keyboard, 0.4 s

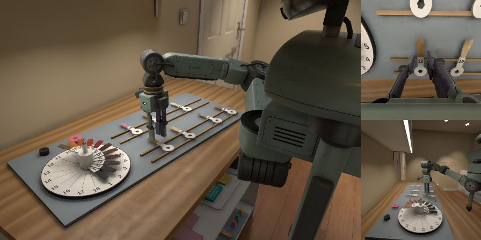R -67 460 807, 5 100 -4, 66 0 75, 30. Base. Camera 518, 1 45 89, 100 -3 0

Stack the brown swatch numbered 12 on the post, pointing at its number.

> d1 f19 s1
